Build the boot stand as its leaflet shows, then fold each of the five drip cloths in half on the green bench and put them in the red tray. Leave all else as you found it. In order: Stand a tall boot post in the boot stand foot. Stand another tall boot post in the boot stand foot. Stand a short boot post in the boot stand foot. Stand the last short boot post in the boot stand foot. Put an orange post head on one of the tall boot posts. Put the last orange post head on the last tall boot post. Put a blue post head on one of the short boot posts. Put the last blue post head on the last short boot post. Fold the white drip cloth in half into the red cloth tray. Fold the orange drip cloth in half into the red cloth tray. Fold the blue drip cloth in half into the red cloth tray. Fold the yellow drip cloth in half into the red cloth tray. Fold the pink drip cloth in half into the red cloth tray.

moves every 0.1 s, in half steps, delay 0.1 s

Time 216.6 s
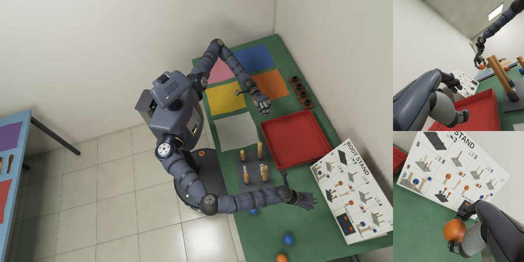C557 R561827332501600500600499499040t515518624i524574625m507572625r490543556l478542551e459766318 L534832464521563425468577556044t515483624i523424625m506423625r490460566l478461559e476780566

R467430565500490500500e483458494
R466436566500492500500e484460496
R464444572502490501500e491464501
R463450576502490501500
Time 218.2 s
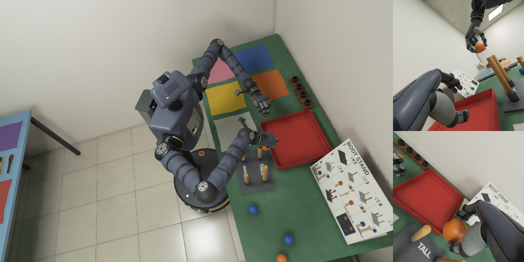C557 R528803398500600500596500527040t515518624i524574625m507572625r490543556l478542551e461745325 L535832464521563425468577556044t515483624i523424625m506423625r490460566l478461559e476780566

R481528540
R488534519502498501500e514510509 L500500500
R495532507e507510503
R497524501
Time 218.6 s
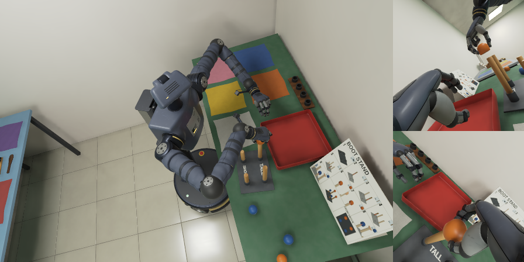C557 R522808409500600500595500532040t515518624i524574625m507572625r490543556l478542551e465746329 L535832465521563425468577556044t515483624i523424625m506423625r490460566l478461559e476780566

R498514499
R500504500
hold
hold
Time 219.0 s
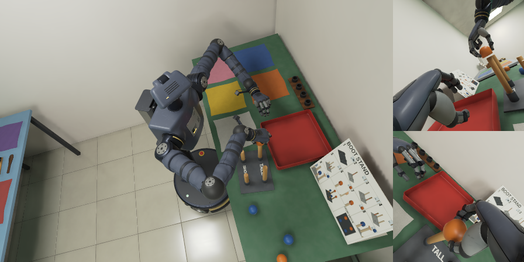C557 R522811409500600500595500532040t515518624i524574625m507572625r490543556l478542551e466748329 L535832465521563425468577556044t515483624i523424625m506423625r490460566l478461559e476780566

hold
R500500500
R498502499
R498504499
R499506497
R501506498
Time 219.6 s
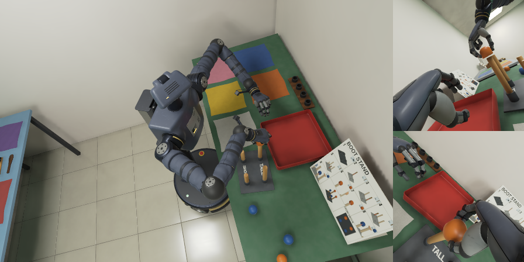C557 R522812409500600500595500532040t515518624i524574625m507572625r490543556l478542551e466748329 L535832465521563425468577556044t515483624i523424625m506423625r490460566l478461559e476780566

R500506500
R500506500
R500508500
R500510500
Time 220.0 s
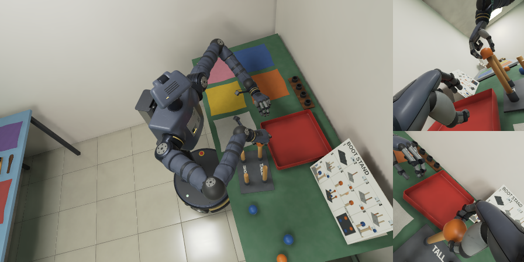C557 R522813409500600500595500532040t515518624i524574625m507572625r490543556l478542551e466749329 L535832465521563425468577556044t515483624i523424625m506423625r490460566l478461559e476780566

R498510499
R498510499
R500510500
R500512500
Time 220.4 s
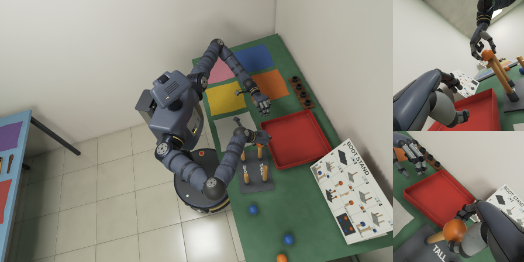C557 R522816409500600500595500532040t515518624i524574625m507572625r490543556l478542551e467750328 L535832465521563425468577556044t515483624i523424625m506423625r490460566l478461559e476780566

R500512500
R500510500
R500510500
R500510500
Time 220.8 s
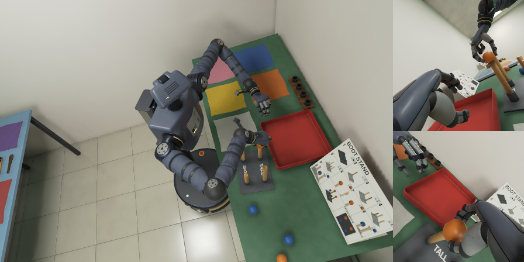C557 R522818409500600500595500532040t515518624i524574625m507572625r490543556l478542551e467752328 L535832465521563425468577556044t515483624i523424625m506423625r490460566l478461559e476780566

R500512500
R498514499
R500500500
hold
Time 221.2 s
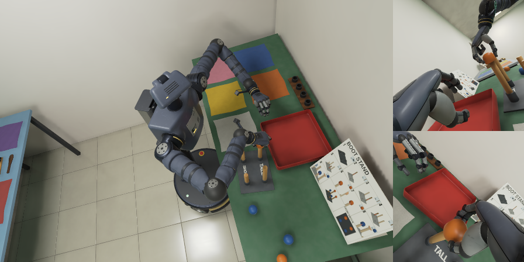C557 R522819409500600500595499532040t515518624i524574625m507572625r490543556l478542551e468753328 L534832465521563425468577556044t515483624i523424625m506423625r490460566l478461559e476780566

hold
hold
R498500499
hold
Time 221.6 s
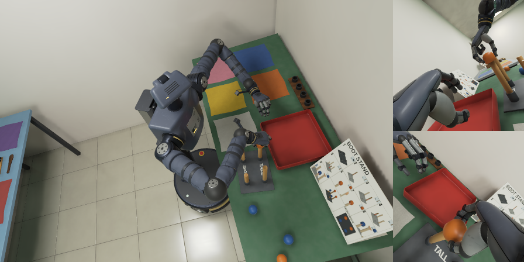C557 R522819409500600500595500532040t515518624i524574625m507572625r490543556l478542551e468752328 L535832465521563425468577556044t515483624i523424625m506423625r490460566l478461559e476780566

Rt501514497i499493499m499494498
Rt500505500i500498500m500498500
Rt500499500i500501500m500501500
Rt500498500i500502500m501502500
Rt500497500i500503500m500504500
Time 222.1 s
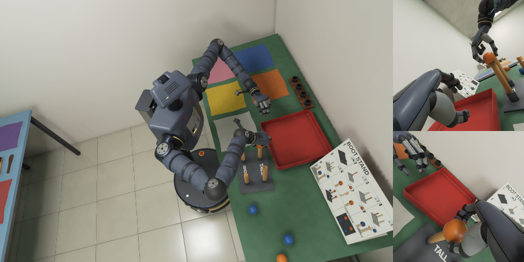C557 R522819409500600500595500532043t514517625i524575625m506573625r490543556l478542551e468752328 L534832465521563425468577556044t515483624i523424625m506423625r490460566l478461559e476780566

Rt500496500i500504500m500504500
Rt500492500i500509500m500511500r500498504l501498502
Rr500499504l500499503
Rr500498507l501498506
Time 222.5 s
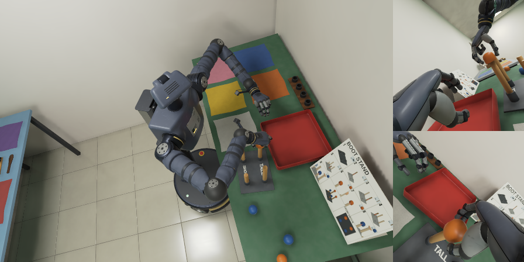C557 R522819409500600500595500532056t514511624i524582625m507581625r490542558l478541552e468753328 L535832465521563425468577556044t515483624i523424625m506423625r490460566l478461559e476780566

Rr500500504l500499504
Rt501500500
Rr500500502l500500502
hold
Rr500500502
Rr500500502l500500501
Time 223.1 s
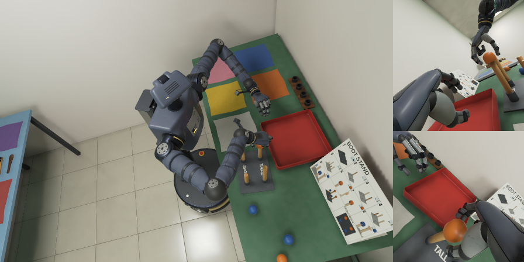C557 R522819409500600500595500532062t515508624i524585625m507586625r490541564l478540558e468753328 L535832465521563425468577556044t515483624i523424625m506423625r490460566l478461559e476780566

Rl500500501
R499504497r500499501
R499510497r500499501
R501512496
R501512496
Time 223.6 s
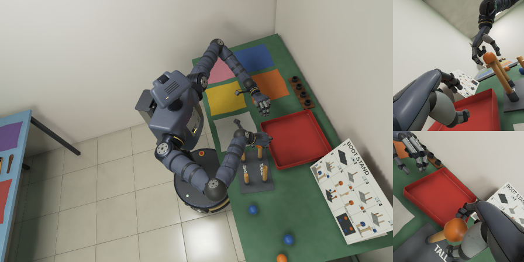C557 R522820409500600500595500532062t515508624i524585625m507586625r490540566l478540559e467753328 L535832465521563425468577556044t515483624i523424625m506423625r490460566l478461559e476780566

R501512496
R500512496
R500510496
R501510498
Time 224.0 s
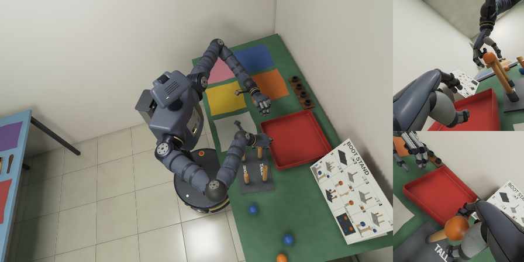C557 R522823408500600500595500532062t515508624i524585625m507586625r490540566l478540559e468755328 L535832465521563425468577556044t515483624i523424625m506423625r490460566l478461559e476780566

R500512500
R500512500
R500512500
R500512500
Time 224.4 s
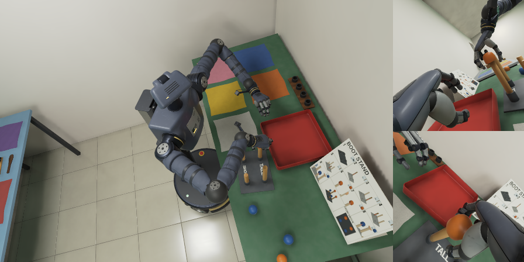C557 R523825408500600500595500532062t515508624i524585625m507586625r490540566l478540559e468756328 L535832465521563425468577556044t515483624i523424625m506423625r490460566l478461559e476780566

R500510500
R500510500
R500512500
R498512499
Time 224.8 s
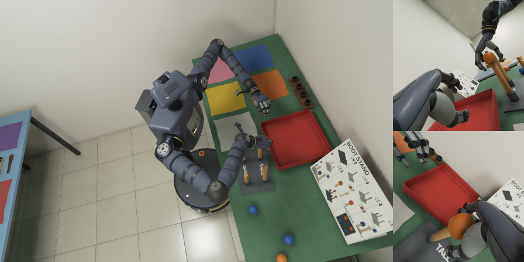C557 R523827408500600500595500532062t515508624i524585625m507586625r490540566l478540559e468758328 L535832465521563425468577556044t515483624i523424625m506423625r490460566l478461559e476780566

R498512499
R500510500
R500510500
R499512502
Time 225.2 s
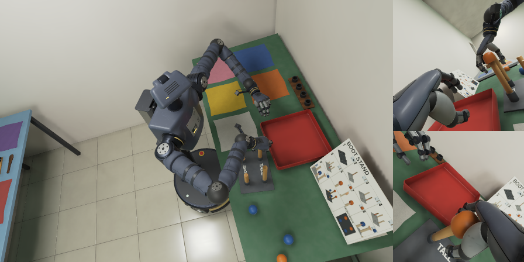C557 R523830408500600500595500532062t515508624i524585625m507586625r490540566l478540559e469760328 L535832465521563425468577556044t515483624i523424625m506423625r490460566l478461559e476780566

R499512502
R500512500e503500503
R500512500
R498512499
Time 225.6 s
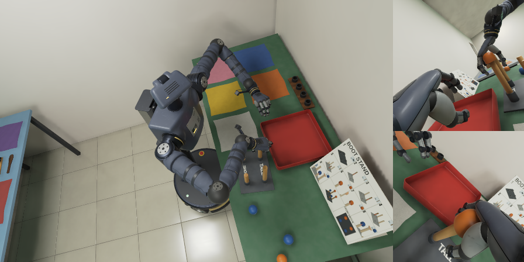C557 R523832408500600500595500532062t515508624i524585625m507586625r490540566l478540559e469761328 L535832465521563425468577556044t515483624i523424625m506423625r490460566l478461559e476780566

R498516499
R499520497
R499524497
R499528497
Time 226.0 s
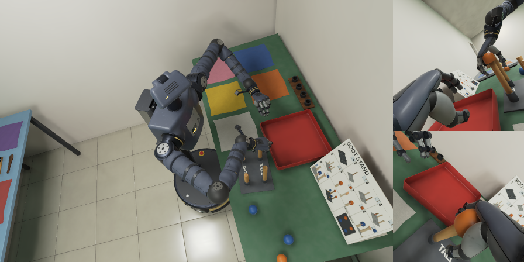C557 R523833408501600501595499532062t515508624i524585625m507586625r490540566l478540559e469761328 L534832465521563425468577556044t515483624i523424625m506423625r490460566l478461559e476780566

R497530497
R503502499500500500500
Rt499500500
Rt499501500
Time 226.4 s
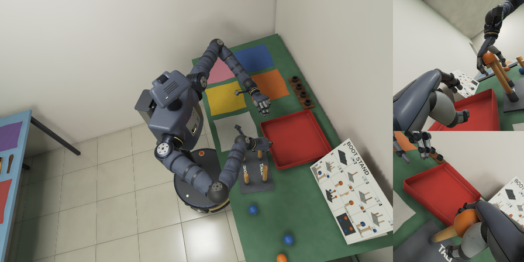C557 R523832409502600501595498532062t515508624i524585625m507586625r490540566l478540559e469762328 L534832465521563425468577556044t515483624i523424625m506423625r490460566l478461559e476780566

hold
Rt500501500
R498504499499500502500
R501504498
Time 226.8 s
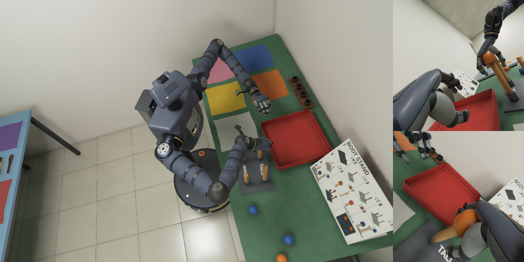C557 R523832409502600501595498532062t515508624i524585625m507586625r490540566l478540559e469762328 L534832465521563425468577556044t515483624i523424625m506423625r490460566l478461559e476780566

R501498498t500494500i500506500m500506500
R500488500t500493500
R500474500t500492500
R500460500t501496500i500502500
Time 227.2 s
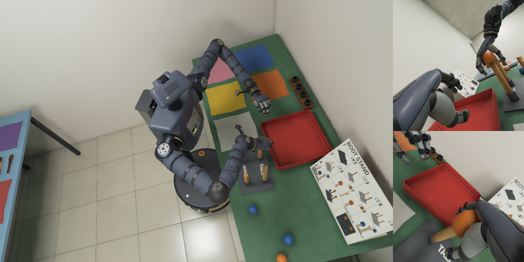C557 R523831409501600501595499532072t515503624i524590625m507591625r490540566l478540559e469761328 L535832465521563425468577556044t515483624i523424625m506423625r490460566l478461559e476780566

R500446500t501500500e493462502
R500432500499500502500e490452503
R500420500t500502500e486446503
R501410498497500501500
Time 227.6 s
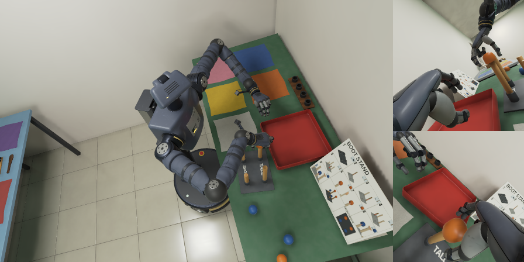C557 R523818408500600501595500532075t515501624i524591625m507591625r490540566l478540559e467754328 L535832465521563425468577556044t515483624i523424625m506423625r490460566l478461559e476780566

R501414481497502501500
R504434450499508502500
R506462421499512502500
R509484403500514500500e446502456
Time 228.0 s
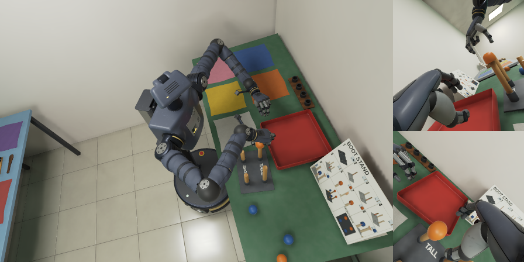C557 R524802402500600500596500528074t515502624i524591625m507591625r490540566l478540559e462745326 L535832465521563425468577555044t515483624i523424625m506423625r490460566l478461559e476780566

R509498397500516500500e444508455
R509500397500516500500e445514458
R509500397500516500500e446518462
R509500397500516500500e448516468
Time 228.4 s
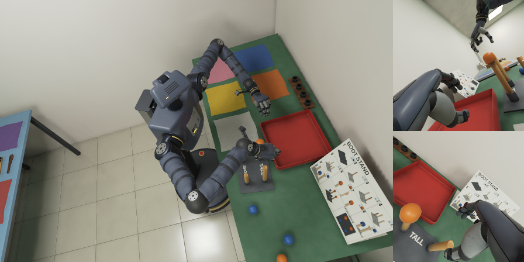C557 R526801383499600500598501519074t515502624i524591625m507591625r490540566l478540559e450747316 L535832464521563425468577556044t515483624i523424625m506423625r490460566l478461559e476780566

R509500397500516500500
R509504397500516500500
R507508396497518501500
R507512398497518501500
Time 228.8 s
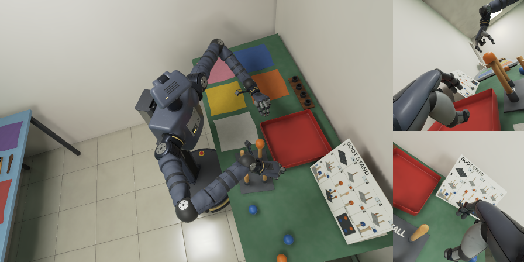C557 R528802357499600501600501505074t515502624i524591625m507591625r490540566l478540559e439751309 L534832465521563425468577556044t515483624i523424625m506423625r490460566l478461559e476780566

R506520400500516500500e465516485
R506526400500516500500e469518486
R505528401498516499500e476520489
R504536403498514499500e480522490
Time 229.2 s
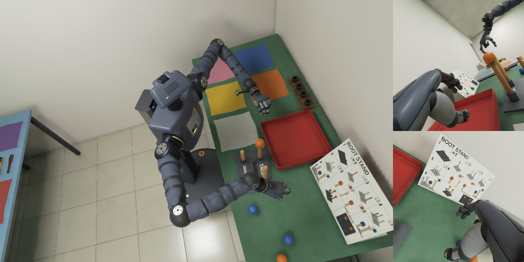C557 R529805338499600500600501494074t515502624i524591625m507591625r490540566l478540559e432755306 L535832465521563425468577556044t515483624i523424625m506423625r490460566l478461559e476780566

R504542405500514500500e479518492
R501542406500516500500
R501542406500516500500
R501544406498514499500
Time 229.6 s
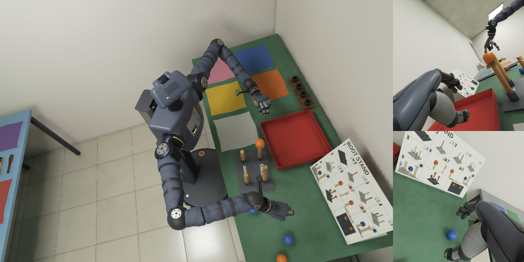C557 R530815315499600500598501482074t515502624i524591625m507591625r490540566l478540559e428759304 L535832465521563425468577556044t515483624i523424625m506423625r490460566l478461559e476780566

R501544406498514499500
R503544407499516497500
R503542407501516498500e508514501
R503544407500514500500e516512504
